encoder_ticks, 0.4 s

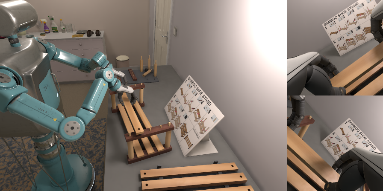R joints 57 21 -48 105 28 -94 43, 538 -94 212, 0 0 -100, 99 15 0, 31, tips 15 24 124, 21 70 125, 4 70 125. L joints 55 21 -51 111 24 -99 67, 515 76 215, 2 -16 -99, -99 -14 0, 31, tips 15 -23 124, 22 -69 125, 4 -70 125. Torso joints 335. Base. Camera 476 -856 767, 17 82 -55, 98 -20 0
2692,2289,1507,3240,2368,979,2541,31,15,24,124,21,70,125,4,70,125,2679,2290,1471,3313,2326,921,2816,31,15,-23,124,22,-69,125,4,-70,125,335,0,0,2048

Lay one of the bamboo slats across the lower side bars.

2687,2297,1510,3242,2371,984,2535,16,17,54,114,21,50,119,4,59,122,2674,2285,1467,3312,2317,924,2822,16,18,-53,114,21,-52,120,4,-60,122,335,0,0,2048
